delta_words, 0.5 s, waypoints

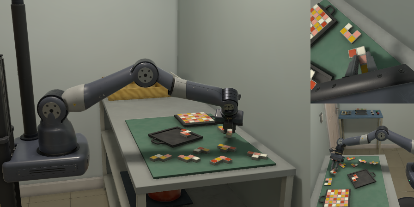R 319 530 1491, 17 78 61, 96 1 -28, 23. Base. Camera 588, 0 27 96, 100 1 0

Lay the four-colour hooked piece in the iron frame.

R left 55 up 26 near 13 tipaway 12 cw 28 tipleft 5 close 23 B500500500
